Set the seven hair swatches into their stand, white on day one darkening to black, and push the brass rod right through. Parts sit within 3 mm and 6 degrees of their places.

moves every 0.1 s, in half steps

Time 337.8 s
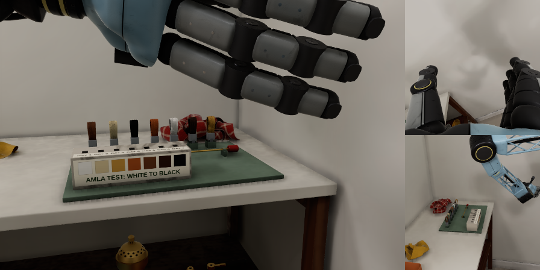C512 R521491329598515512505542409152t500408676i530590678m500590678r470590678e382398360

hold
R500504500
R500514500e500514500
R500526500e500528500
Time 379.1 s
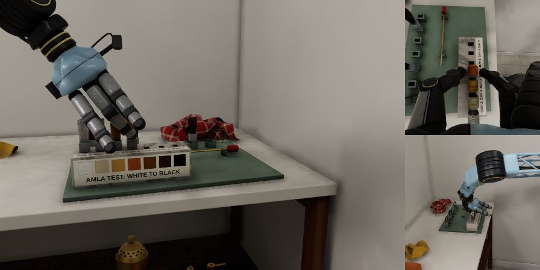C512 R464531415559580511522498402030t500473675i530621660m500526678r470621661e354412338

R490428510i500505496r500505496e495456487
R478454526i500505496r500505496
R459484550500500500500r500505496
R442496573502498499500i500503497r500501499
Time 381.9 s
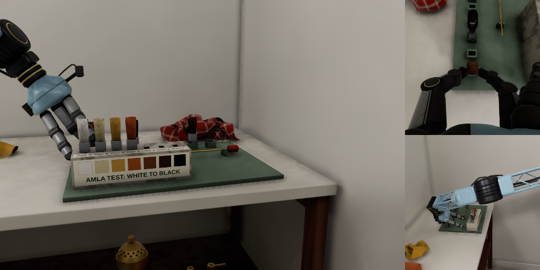C512 R431548456558580514524500403021t500476675i530625657m500521678r470624657e362443345

Rt500504500m500495500
Rt500504501m500495500
Rt500504501m500495500
R500488500t500502499i500499501m500495498
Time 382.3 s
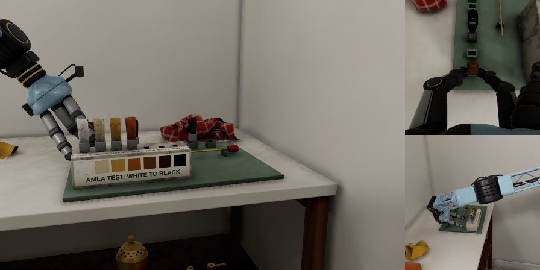C512 R432548456557581515524500403015t500479677i530625657m500517679r470624657e362443345

R500466500t500506497i500494505m500488495r500496503
R500436500t500511495i500493506m500481491r500493506
R500406500t500512494i500493506m500481491r500493506
R508392493t500513495i500492506m500480492r500492506
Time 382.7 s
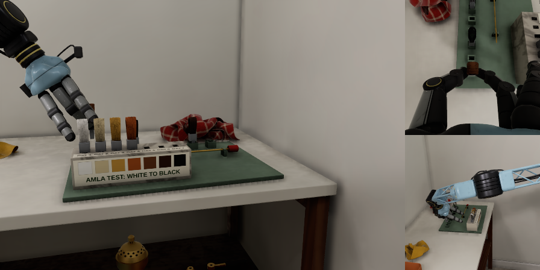C512 R432534456557581515525501403012t500480675i530618663m500516677r470618662e360435344

R518388483i500492506r500492506
R539406462499500498500i500492506r500492506
R558430445i500492505r500492505
R575462429i500492505r500492505
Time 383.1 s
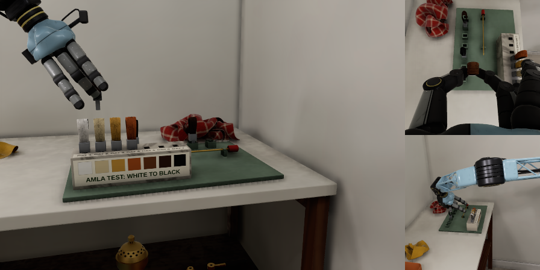C512 R440517448557580515525500403012t500480675i530608670m500516678r470608669e355419340

R583484424i500492505r500493504e493446488
R582498422i500492504r500492504e502448495
R583500419e505450497
R581500420i500496502r500494503
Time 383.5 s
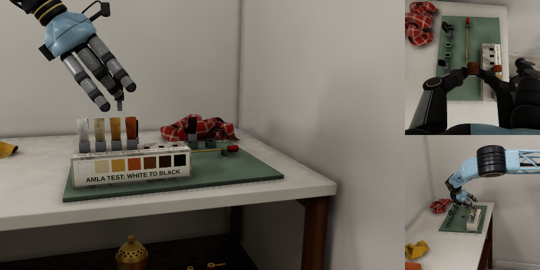C512 R457516431558580515525500403012t500480675i530599674m500516678r470600674e355408338

R579498424i500495502r500494503
R569508434500502500500
R556524448
R538544465
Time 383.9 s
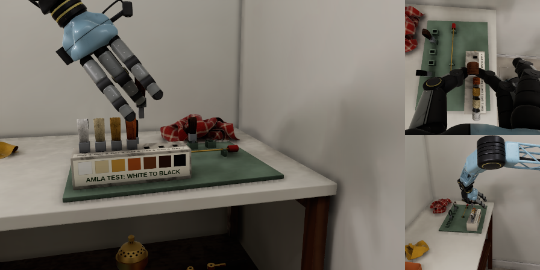C512 R470519419558580515525501403012t500480675i530595676m500516678r470595676e359400340

R521558479
R509554491
R503538496
R500520500
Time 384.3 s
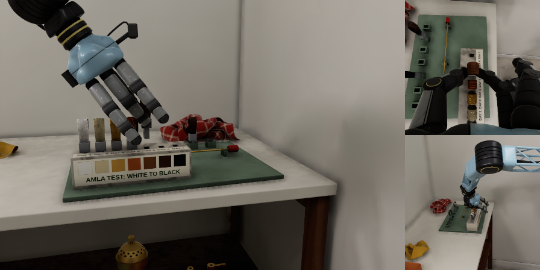C512 R472528417558580515524500403012t500480675i530595676m500516678r470595676e360405343

hold
hold
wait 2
R500502500
R500506500497500499500
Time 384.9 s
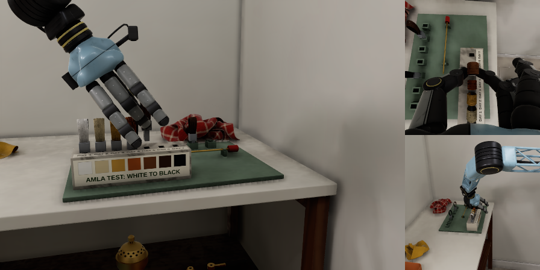C512 R472529417558580515524500403012t500480675i530595676m500516678r470595676e361406343

R500510500
R500510500497500499500
R500510500
R500510500
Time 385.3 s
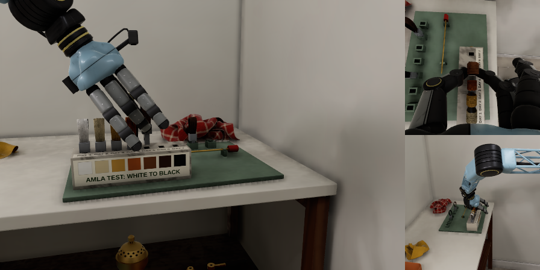C512 R472531417558580513524498403012t500480675i530595676m500516678r470595676e360409344

R500512500
R500512500
R500512500
R500510500
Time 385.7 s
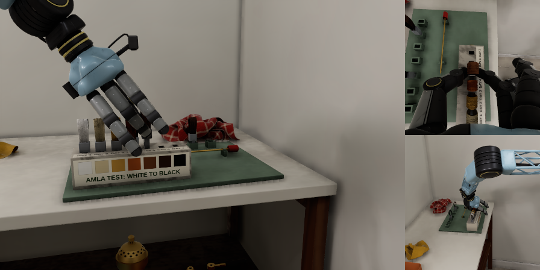C512 R472533417558580513524498403012t500480675i530595676m500516678r470595676e360411344

R500510500
R500510500
R500512500
R500512500
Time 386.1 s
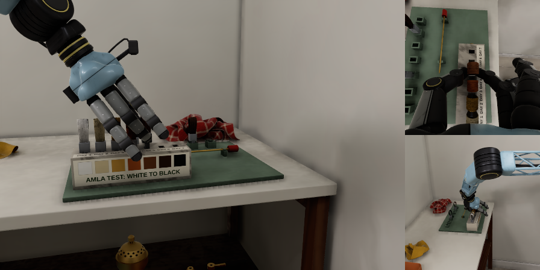C512 R471535417558580513524498403012t500480675i530595676m500516678r470595676e361412344

R500512500t500506498m500490496
R500510500t500499500m500499500
R500508500m500501500
hold
